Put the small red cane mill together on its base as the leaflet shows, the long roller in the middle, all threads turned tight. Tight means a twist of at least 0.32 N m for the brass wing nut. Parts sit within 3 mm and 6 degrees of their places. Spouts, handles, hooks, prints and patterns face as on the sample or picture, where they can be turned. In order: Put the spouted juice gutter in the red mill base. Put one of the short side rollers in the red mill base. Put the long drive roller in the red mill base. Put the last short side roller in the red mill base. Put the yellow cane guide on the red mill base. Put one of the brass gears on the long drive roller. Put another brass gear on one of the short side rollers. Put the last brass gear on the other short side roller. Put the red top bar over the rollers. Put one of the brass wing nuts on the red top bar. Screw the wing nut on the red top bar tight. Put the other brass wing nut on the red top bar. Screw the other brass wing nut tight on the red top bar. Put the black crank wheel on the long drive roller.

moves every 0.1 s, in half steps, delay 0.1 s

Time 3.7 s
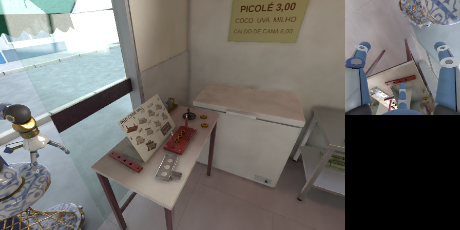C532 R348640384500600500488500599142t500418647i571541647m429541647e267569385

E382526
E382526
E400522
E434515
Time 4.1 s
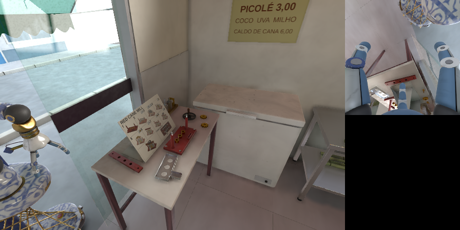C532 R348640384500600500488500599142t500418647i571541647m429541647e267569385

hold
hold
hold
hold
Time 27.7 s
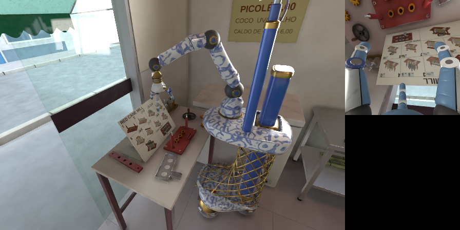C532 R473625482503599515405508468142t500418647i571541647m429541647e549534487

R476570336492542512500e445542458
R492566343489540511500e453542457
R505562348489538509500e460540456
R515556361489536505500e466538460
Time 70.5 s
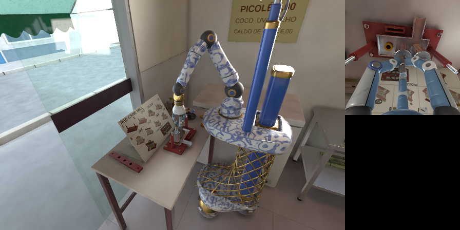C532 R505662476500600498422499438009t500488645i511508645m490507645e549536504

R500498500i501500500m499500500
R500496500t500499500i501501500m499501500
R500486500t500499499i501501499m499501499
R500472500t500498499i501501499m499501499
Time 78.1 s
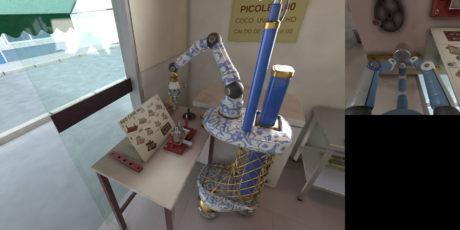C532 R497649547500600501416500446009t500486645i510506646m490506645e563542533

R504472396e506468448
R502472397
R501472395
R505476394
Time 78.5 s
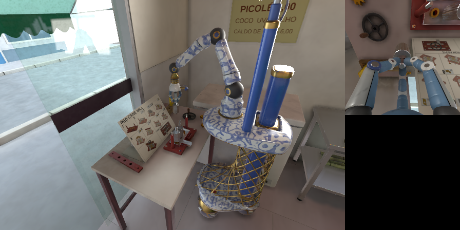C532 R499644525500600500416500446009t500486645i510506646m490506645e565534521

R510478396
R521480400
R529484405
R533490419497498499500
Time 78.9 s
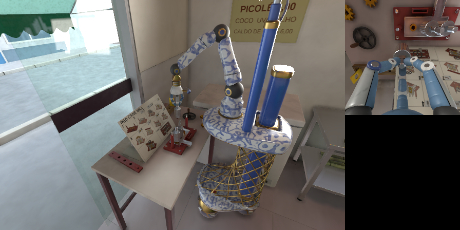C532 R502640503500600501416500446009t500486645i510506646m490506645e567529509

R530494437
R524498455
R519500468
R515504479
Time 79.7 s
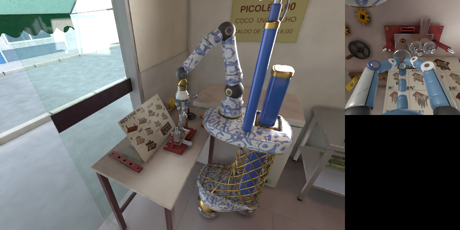C532 R510641488501600499416500446009t500486645i510506646m490506645e571526499

Ri465477465m535478464
hold
hold
R499506498
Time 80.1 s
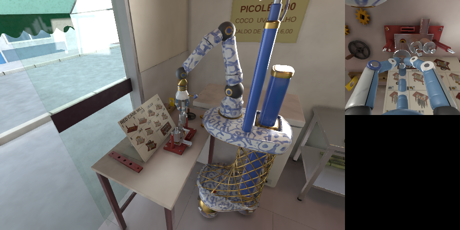C532 R510641488501600499416500446009t500486645i510506646m490506645e571526499

R498516496500498500500
R499530498
R500538500500498500500
R500540500
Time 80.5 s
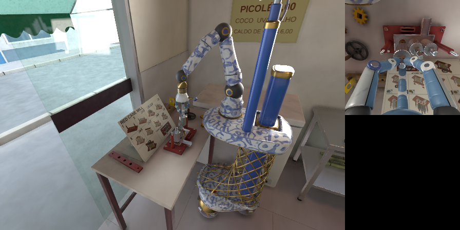C532 R510647487501600499417500445009t500486645i510506646m490506645e568527502

R500534500
R502528499
R502520499
R500512500
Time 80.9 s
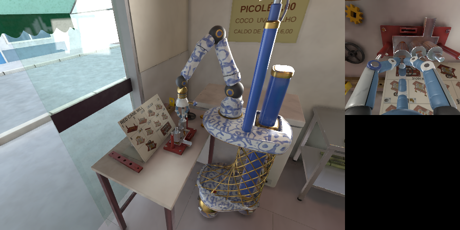C532 R510655487501600499417500444009t500486645i510506646m490506645e561531506

R500506500
hold
R500498500
hold
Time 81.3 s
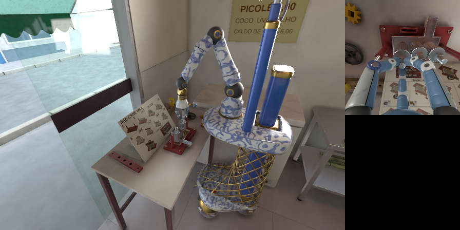C532 R510657487501600499417500444009t500486645i510506646m490506645e559532507

hold
hold
R502498499
R502502499
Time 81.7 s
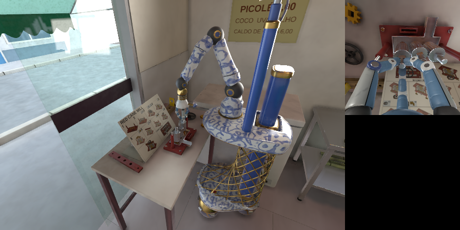C532 R510657487501600499417500444009t500486645i510506646m490506645e559532507

R500506500
R500508500
R500510500
R502512499
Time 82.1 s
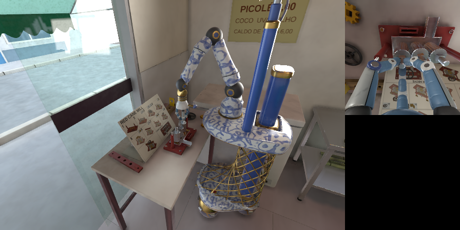C532 R510659487501600499417500444009t500486645i510506646m490506645e557532507

R500512500
R501508502
R500502500
hold
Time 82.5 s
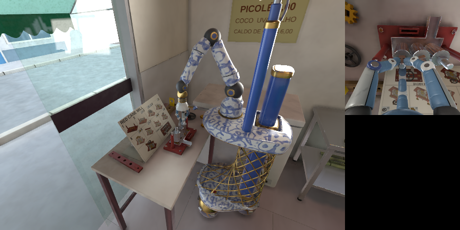C532 R510662487501600499417500444008t500486645i510506646m490506645e555534508

hold
hold
hold
R500502500t500517490i480487485m520487485
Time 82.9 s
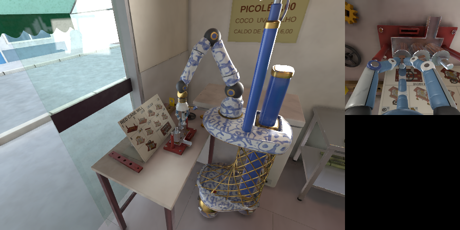C532 R510662487501600499417500444008t500486645i510506646m490506645e555534507

Rt500499500i499500500m501500500
R500500500i501500500m499500500
R501498502t500499500i501501500m499501500
R501488502t500499500i501501500m499501500
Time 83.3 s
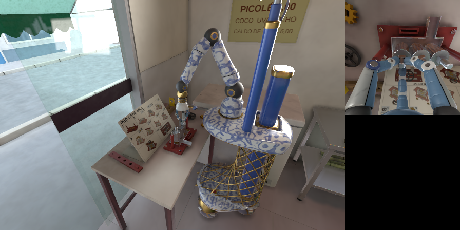C532 R510661487501600499417500444013t500484646i512507646m488507646e555534507

R501476502t500498499i501501499m498501499
R497464512t500492500i508505500m493504500
R492458527i509505500
R488456549t500495501i507504501m494504501
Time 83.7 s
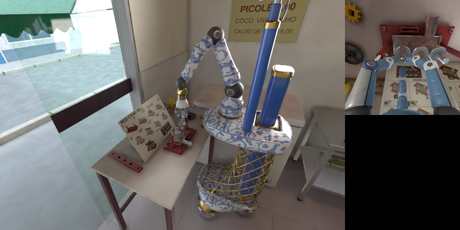C532 R510656489501600499417500444023t500479646i516509646m484509646e559532507

R483458568499498498500e531496522
R482466586499494498500e523502534
R480478597500490500500m499500500
R482494601501488502500
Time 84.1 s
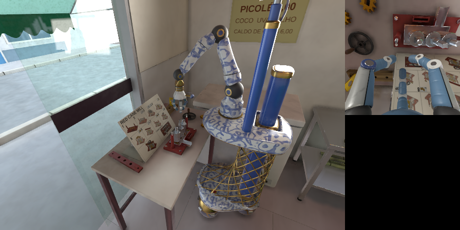C532 R506648505501600498419500442031t500476646i521512647m480512646e565531511

R485508602502486499500
R485516602502482499500
R485520602503482501500
R486522599503482501500
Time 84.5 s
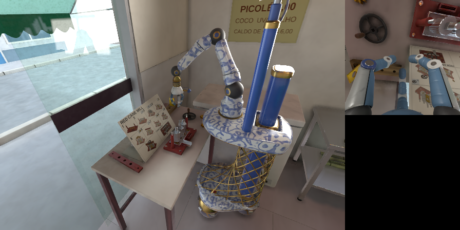C532 R502649527501600499426500433032t500476646i521512647m480512646e565535522

R486524599503480501500
R483524598501480502500
R483520598501482502500
R481518599503482501500e496548556
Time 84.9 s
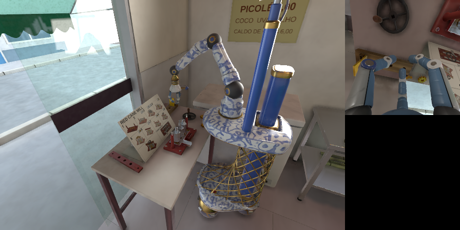C532 R499654548501600499436499423032t500476646i521512647m480512646e564543534

R482516601503482501500
R479514600503484501500
R479510600503486501500
R478508596503488501500
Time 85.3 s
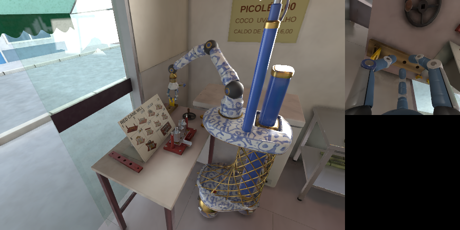C532 R495658570501600499447499415032t500476646i521512647m480512646e562554546

R480508591503490501500
R484508574
R486506554
R489504540
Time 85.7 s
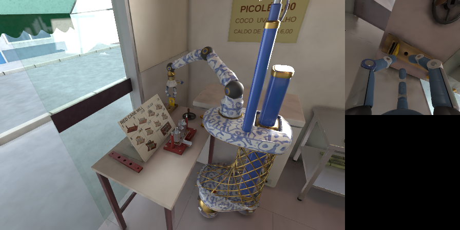C532 R491659588500600499452500413032t500476646i521512647m480512646e559565553

R492506527
R495506519500500500500
R497506512
hold
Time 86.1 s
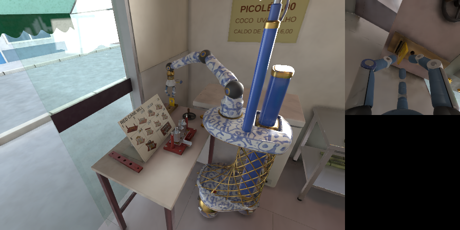C532 R490661593500600499452500412032t500476646i521512647m480512646e556571555

R498502501
R500500500
hold
hold
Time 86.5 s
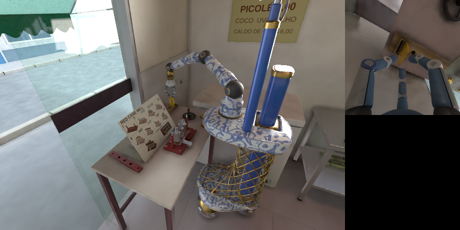C532 R489661594500600500452500412032t500476646i521512647m480512646e556572555

hold
R498508496
R497516493
R497524493
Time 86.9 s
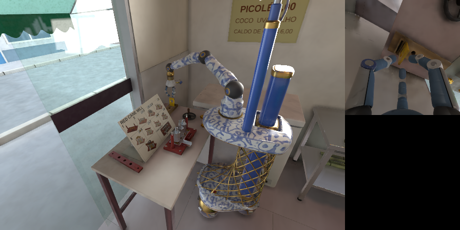C532 R489662594500600500452500412032t500476646i521512647m480512646e556572555

R498528494
R498528496501502502500
R499522498
R500516500500500500500
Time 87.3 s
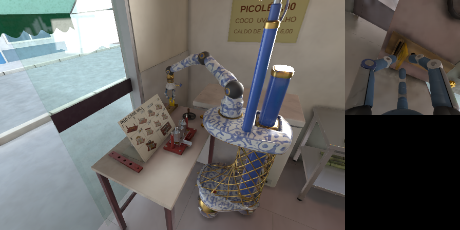C532 R489668592500600500451500413032t500476646i521512647m480512646e555574556

R500512500
hold
hold
hold
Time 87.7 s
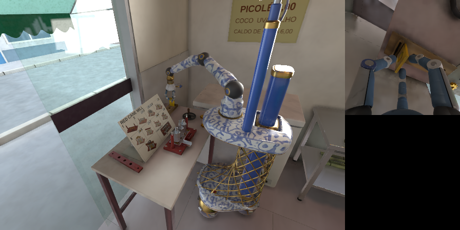C532 R489670592500600500451500413032t500476646i521512647m480512646e554575556

hold
hold
Rt500504500i495497500m504498500
hold
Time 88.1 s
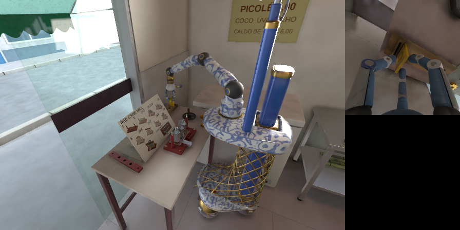C532 R489670592500600500451500413032t500476646i521512647m480512646e554575556

Rt500504500
Rt500504500i495497499m504498500
Rt500504500i495497500m504498500
Rt500504500m504498500
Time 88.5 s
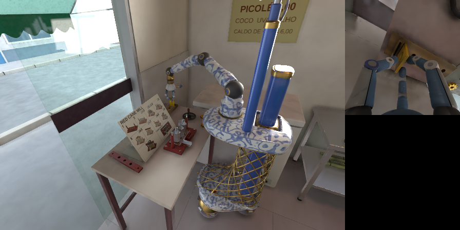C532 R489670592500600500451500413020t500481646i515509646m484509646e554575556

Rt500504500i496497500m504498500
Rt500504500i495497500m504498500
Rt500504500i495497500m504497500
Ri495497500m504497500
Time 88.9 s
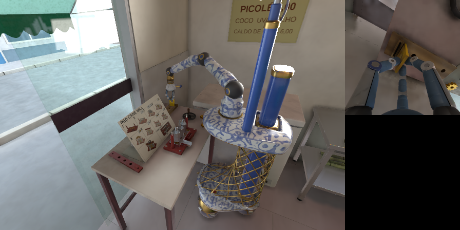C532 R489670592500600500451500413010t500486647i510506647m489507647e554575556

Rt500499500i500500499m504497500
Rm505497500
Rm506497499
Rt500505498i494496497m505497497
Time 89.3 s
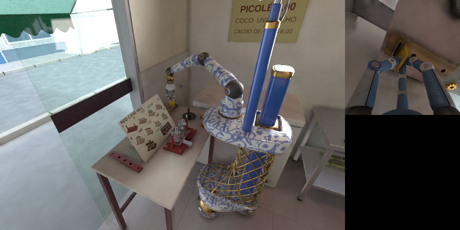C532 R489670592500600500451500413008t500485647i509506647m492505648e554575556

Rt500513494i484491491m514492490
Rt500520489i477486483m521487482
R500498500t500522487i476486481m524485479
R500492500i477486482m523485481
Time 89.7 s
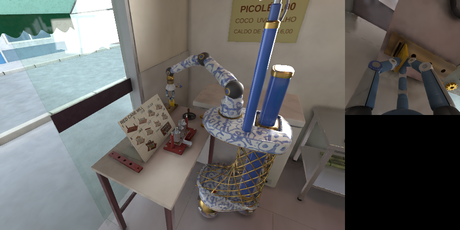C532 R489670592500600500451500413001t500487646i506504645m495504646e554575556

R500484500
R500474500t500520488
R505470491i477486482
R512474477
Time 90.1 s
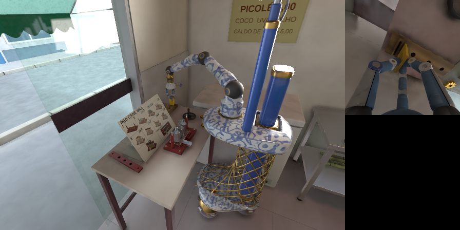C532 R489666592500600500451500413001t500488646i505504645m495504646e555574556

R525478457500510500500e528456488
R538476436500528500500e536438478
R548476423499546498500
R553480419499562498500
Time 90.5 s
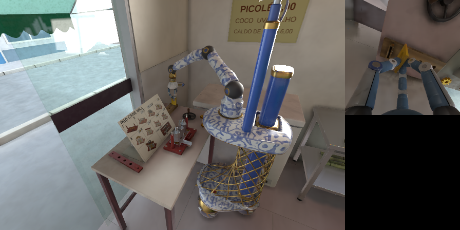C532 R495662582500600500440500420001t500488646i505504645m495504646e560564553

R549486425497564499500
R541490437497552499500
R531496454497536497500
R525498466498524496500
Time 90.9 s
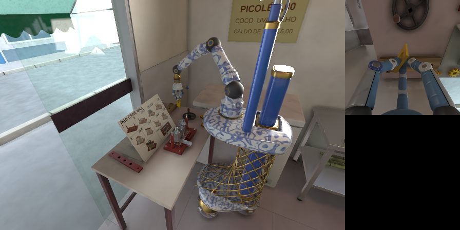C532 R505659567500600500413500451001t500488646i505504645m495504646e565550543

R517500478499512498500
R511500485500506500500m522486482
R507500491
hold
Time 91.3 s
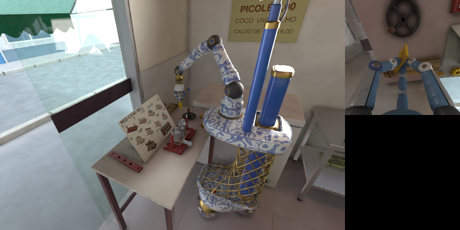C532 R508660563501600500409501459001t500488646i505504645m495504646e566546539

R501498497497500499500
R500498500
R500498500500500500500
R500498500 B499502500
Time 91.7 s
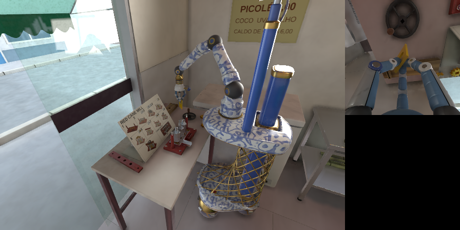C532 R508659562501600498409501459001t500488646i505504645m495504646e567546539

B495508500
B490517500
B485525500
B481531500
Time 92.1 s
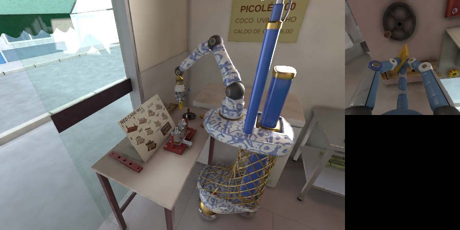C532 R509660557501600499409501459001t500488646i505504645m495504646e567546535

B479534500
B478536500
B478536500
Rt500521488m521486483 B480533500
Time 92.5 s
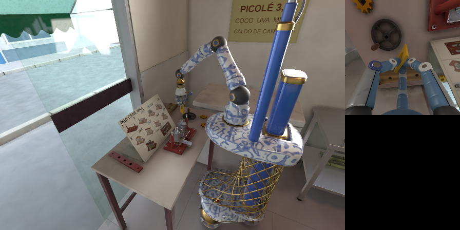C532 R510659539501600499409501459001t500488646i505504645m495504646e568546518

B483528500
B488521500
B493513500
hold
